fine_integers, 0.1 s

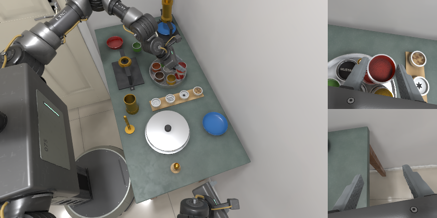R 572 -338 997, 64 7 -77, 10 -99 0, 70. L 672 248 975, 66 -9 -75, -13 -99 0, 49. Base. Camera 368 -295 1697, 17 42 -89, 94 -34 2
57154,-33834,99717,-29153,-1521,-10609,7027,67206,24770,97474,28869,-1844,10982,4929,0,0,0

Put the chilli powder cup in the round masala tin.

57164,-33900,99685,-29150,-1517,-10612,7027,67413,26056,96795,29087,-1348,11082,4324,-6,0,-1
